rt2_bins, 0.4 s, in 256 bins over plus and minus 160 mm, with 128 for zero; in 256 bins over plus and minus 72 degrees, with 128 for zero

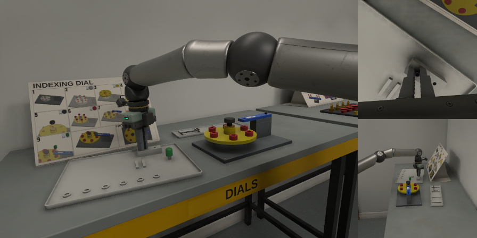R 428 -611 36, 0 0 -100, -84 -54 0, 9. Camera 587 10 260, -42 -88 -22, -89 44 -6

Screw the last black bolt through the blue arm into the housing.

0 127 128 147 128 128 128 255
